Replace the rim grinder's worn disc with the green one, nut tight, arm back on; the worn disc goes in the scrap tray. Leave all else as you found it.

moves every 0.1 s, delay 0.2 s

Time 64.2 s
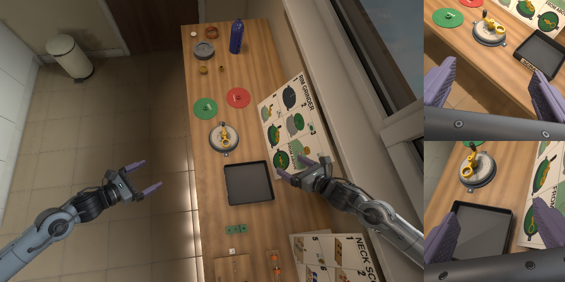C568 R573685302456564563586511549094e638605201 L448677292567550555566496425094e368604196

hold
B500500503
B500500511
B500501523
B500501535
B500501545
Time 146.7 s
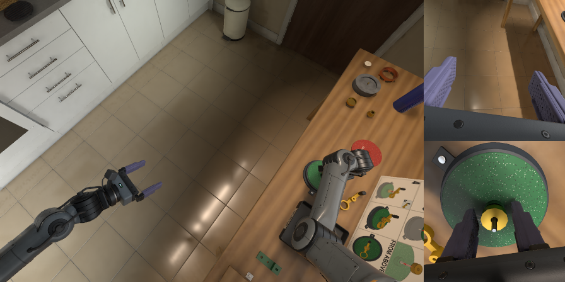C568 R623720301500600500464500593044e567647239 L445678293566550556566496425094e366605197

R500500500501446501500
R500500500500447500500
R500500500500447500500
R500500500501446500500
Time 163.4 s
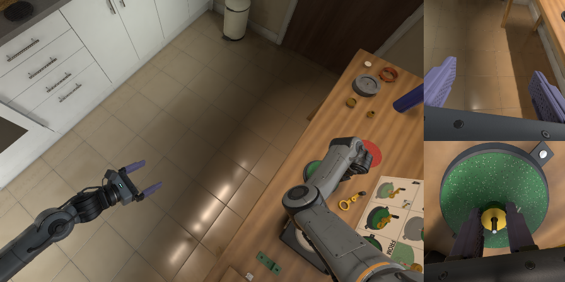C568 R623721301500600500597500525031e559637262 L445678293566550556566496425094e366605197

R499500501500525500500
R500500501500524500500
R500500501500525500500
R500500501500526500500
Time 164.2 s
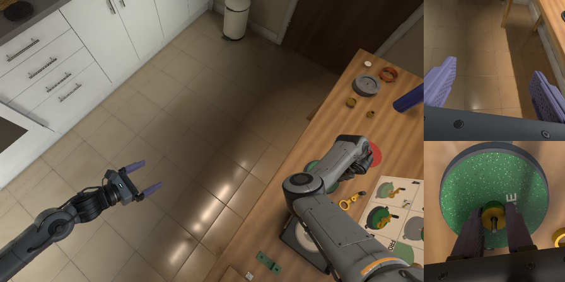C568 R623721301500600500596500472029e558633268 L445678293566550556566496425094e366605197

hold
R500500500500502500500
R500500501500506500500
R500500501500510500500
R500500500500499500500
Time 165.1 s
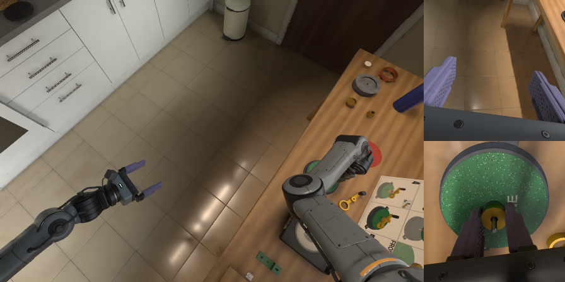C568 R623721301500600500597500474029e558633268 L445678293566550556566496425094e366605197

R500500500500504500500
R500500501500509500500
R500500501500512500500
R500500501500512500500
R500500501500509500500
hold
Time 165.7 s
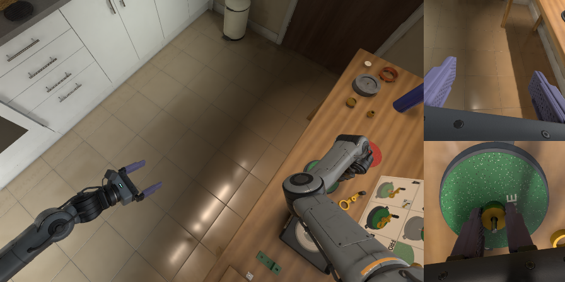C568 R623721301500600500594500466029e558632269 L445678293566550556566496425094e366605197

hold
R500500501501502500519
hold
hold
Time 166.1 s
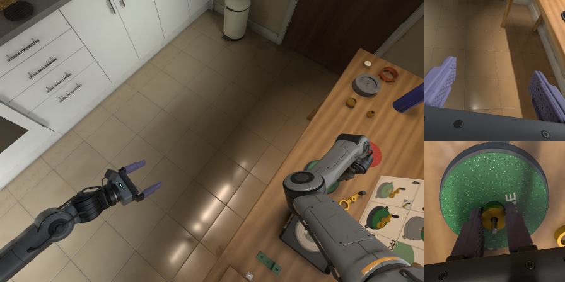C568 R623721301500600500592500461029e558631270 L445678293566550556566496425094e366605197

hold
R500500500500502500500
hold
R500500500500500501500
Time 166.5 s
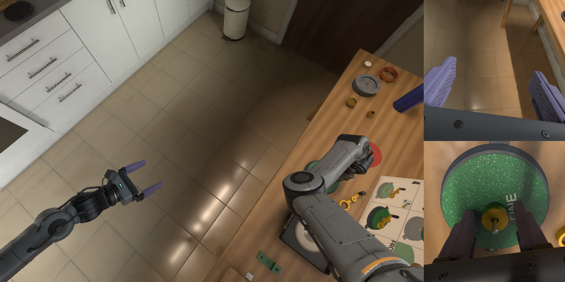C568 R623721301500600500592500460048e557631270 L445678293566550556566496425094e366605197

R500500500500495501500
R500500500500487500500
R500500500501470500500
R500499500501454500500
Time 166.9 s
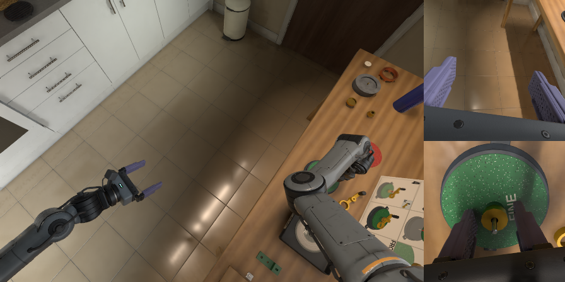C568 R623721301500600500593500464048e558631270 L445678293566550556566496425094e366605197

R500499499500448500500
R500499500500447500500e506515476
R500499500500446500500
R500499499500446500500
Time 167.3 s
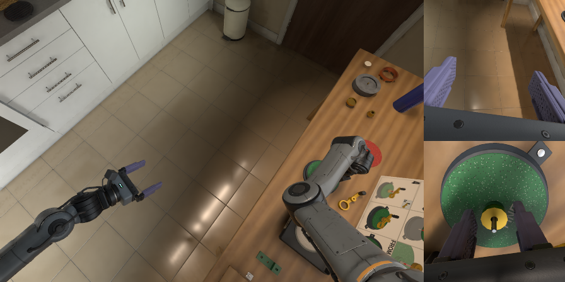C568 R623721301500600500595500532048e559636264 L445678293566550556566496425094e366605197

R500499500501447500500
R500499500501447500500
R500500500501446500500
R500499500501447500500
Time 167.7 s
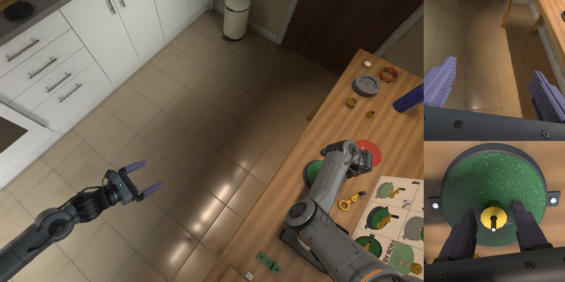C568 R623720301500600500541500591048e562642252 L445678293566550556566496425094e366605197

R500499500500447500500
R500499500500447500500
R501499500501447500500
R501499500501447500500
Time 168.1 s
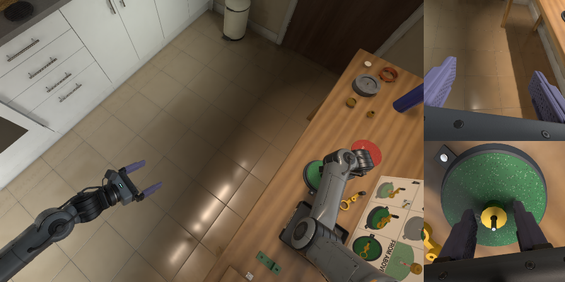C568 R623720301500600500460500592048e566646241 L445678293566550556566496425094e366605197

R500499500501447500500
R500498500501447500500
R500499500501447500500
R500499500501447500500
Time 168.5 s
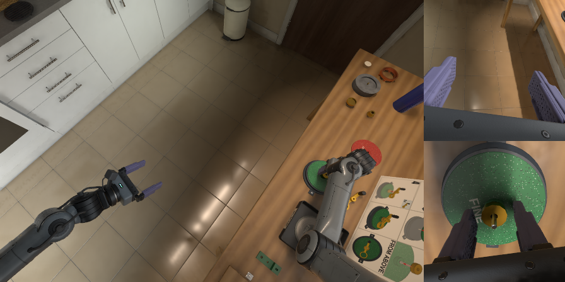C568 R623719301500600500406500533048e568648233 L445678293566550556566496425094e366605197

R500499501500447500500
R500499500500447500500
R500499500501447500500
R500499500501447500500
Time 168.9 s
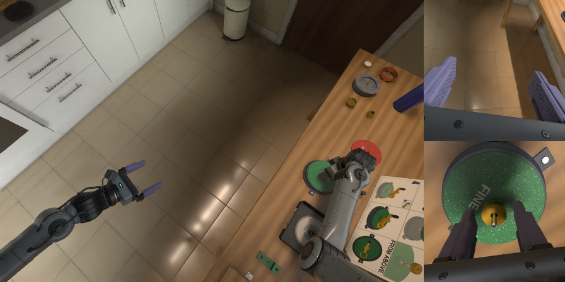C568 R623719301500600500412500453048e571649229 L445678293566550556566496425094e366605197

R500499500500447500500
R500499500500447500500
R501499500501447500500
R500497500501451500500e507499502
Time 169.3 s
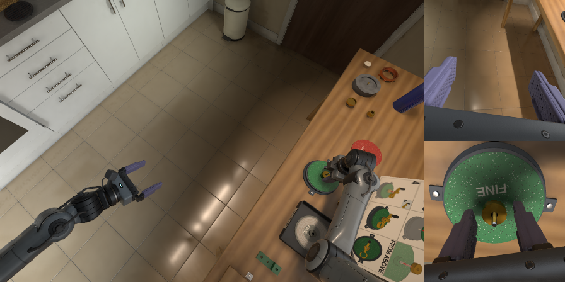C568 R623718301500600500474500403048e574648227 L445678293566550556566496425094e366605197

R500488500500470500500
R501479500500489499500
R506482494503497495500
R512489488505498489494
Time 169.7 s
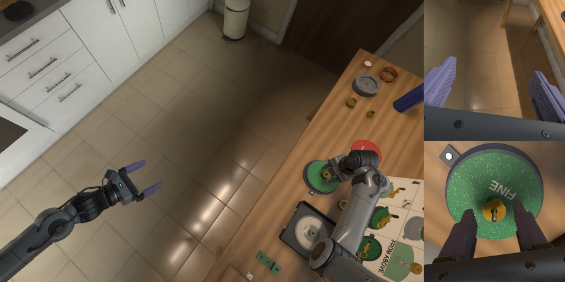C568 R623714301500600501532500405048e577648228 L445678293566550556566496425094e366605197

R515495483506497486500
R517498483507497485500
R517499484508497484500
R517500483508496485500e542477446
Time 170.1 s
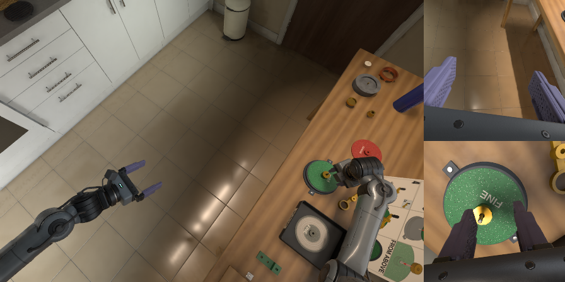C568 R629710296517598509536502407047e579648216 L445678293566550556566496425094e366605197

R516502483508495485500e545470454
R516503484508496485500
R516503483508496485500
R517504483508496484500
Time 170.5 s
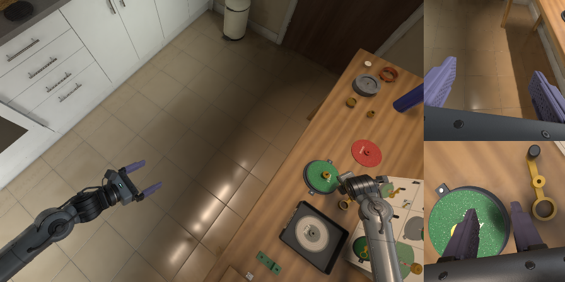C568 R636710288539590521543503410042e598638193 L445678293566550556566496425094e366605197

R517504483508496484500
R517504483508496484500
R516504484507496485500e509493503
R515504485506497486500
